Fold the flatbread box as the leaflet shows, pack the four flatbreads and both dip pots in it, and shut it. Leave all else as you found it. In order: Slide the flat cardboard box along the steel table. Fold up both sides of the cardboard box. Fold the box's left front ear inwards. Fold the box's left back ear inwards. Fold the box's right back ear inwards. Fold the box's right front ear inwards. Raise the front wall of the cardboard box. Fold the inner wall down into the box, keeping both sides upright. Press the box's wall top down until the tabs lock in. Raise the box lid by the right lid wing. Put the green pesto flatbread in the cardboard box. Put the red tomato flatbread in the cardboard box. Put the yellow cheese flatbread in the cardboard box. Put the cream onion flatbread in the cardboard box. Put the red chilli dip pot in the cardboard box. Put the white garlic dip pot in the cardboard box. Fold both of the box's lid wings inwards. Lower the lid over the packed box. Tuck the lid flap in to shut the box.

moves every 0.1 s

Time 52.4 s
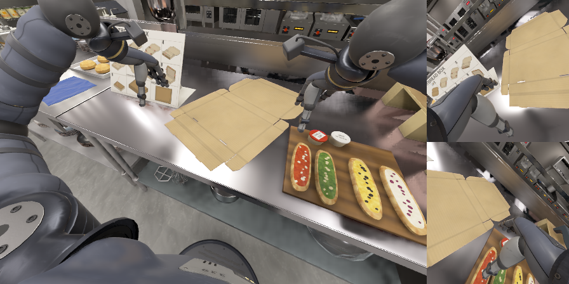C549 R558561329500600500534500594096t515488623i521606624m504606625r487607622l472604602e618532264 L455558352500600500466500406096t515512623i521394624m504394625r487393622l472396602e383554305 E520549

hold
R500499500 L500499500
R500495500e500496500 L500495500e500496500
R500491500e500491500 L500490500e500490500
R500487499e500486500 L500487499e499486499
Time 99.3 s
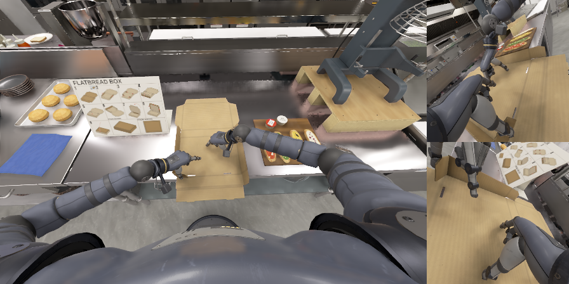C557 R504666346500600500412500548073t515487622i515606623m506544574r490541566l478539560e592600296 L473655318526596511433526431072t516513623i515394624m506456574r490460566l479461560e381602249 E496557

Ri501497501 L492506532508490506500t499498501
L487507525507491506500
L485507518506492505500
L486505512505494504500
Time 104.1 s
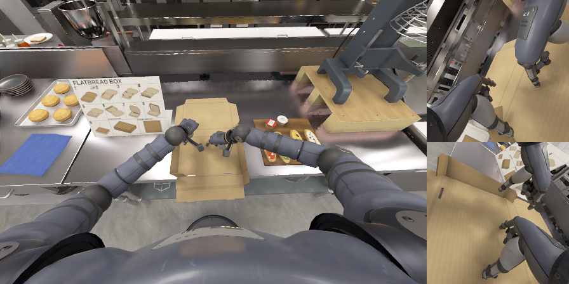C557 R503666346499600501413499548070t515488623i515603625m506544574r490541566l478539560e592600296 L472653358483595525448513416072t515512623i515394624m506456574r490460566l479461560e408614272 E496557

L506521469484528497500
L503517477487523497500
L500512485490516497500
L500506493494508498500
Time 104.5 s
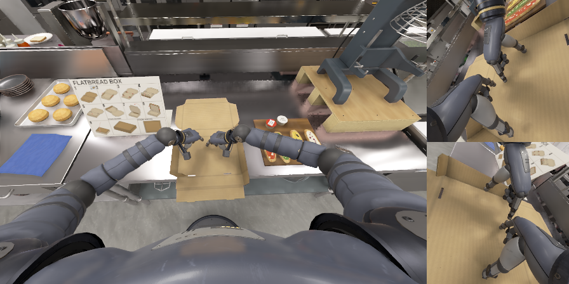C557 R503666346499600501413499548070t515488623i515603625m506544574r490541566l478539560e592600296 L474660347493599510422501437072t515512623i515394624m506456574r490460566l479461560e400608274 E496557

hold
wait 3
Ri501489502
L501502501
hold
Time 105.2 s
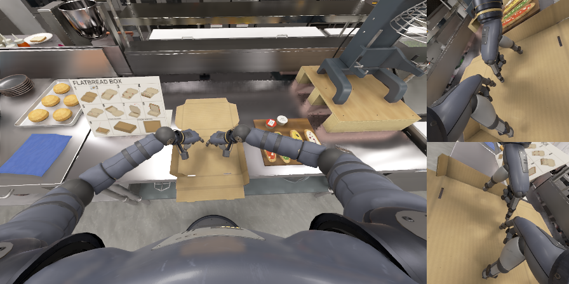C557 R503666346499600501413499548070t515488623i515603624m506544574r490541566l478539560e592600296 L474661346494599508421500438072t515512623i515394624m506456574r490460566l479461560e400608274 E496557

hold
Rt501504500i501488503
hold
hold
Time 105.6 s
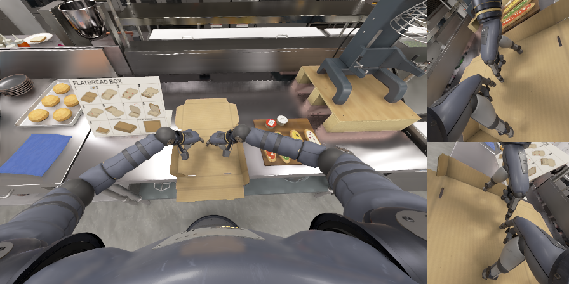C557 R503666346499600501412499548070t515488622i515603624m506544574r490541566l478539560e592600296 L474661346494599508421500438072t515512623i515394624m506456574r490460566l479461560e400608274 E496557

Rt501505501
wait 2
L501501502
R503510498 L507504503496502498500
R504507498499501499500 L513508503493504496500
R505496499500504501500 L512511504494504497500
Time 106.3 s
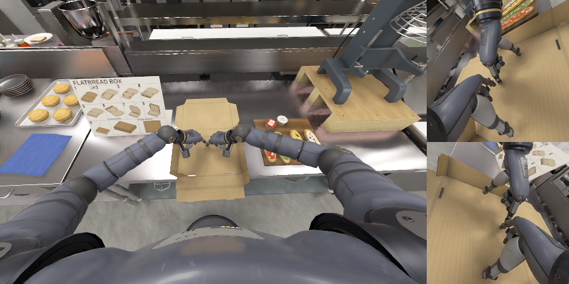C557 R503666346499600501413499549069t515489622i516602625m506544574r490541566l478539560e592600296 L477662346497600503420499441072t515512623i515394624m506456574r490460566l479461560e402608277 E496557

R507483500502507504500 L509512503496502498500
R509474502504507506500t500499501i500495501 L505512500498501499500
R511474506505504508500t499496500i499510498 L501511498
R517480523506501510500i499513497 L499509498
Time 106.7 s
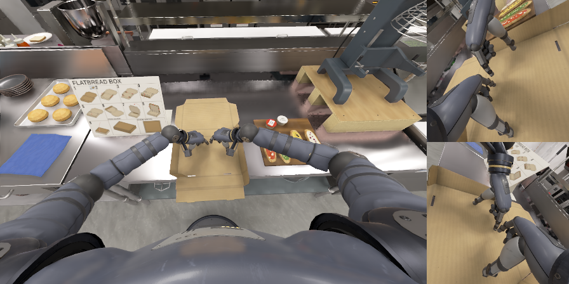C557 R506658346493600505417491555062t516491624i516592627m506544574r490541566l478539560e599599291 L480666347499600500418499443072t515513623i514394624m506456574r490460566l479461560e405608277 E496557

R524486541506499511500t500498500i499511497 L499509499
R528489552505498511500e507484508
R529489555505497510500i500503499e498496506 L499509499i502501501
R528487555505497510500e489507505 Lt501498501
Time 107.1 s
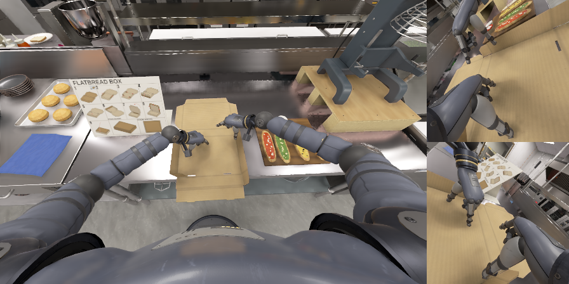C557 R518650368475596514419471552070t515488623i515604624m506544574r490541566l478539560e602594294 L480667347500600501418500442073t514514622i514395624m506456574r490460566l479461560e405609278 E496557

R529487556505497510500e479511509 Li502500500e500499501
R525489549505497509500e475508512 Lt502498501
R515498530503498506500 Lt502498501
R505512514 Lt502497501i503498500
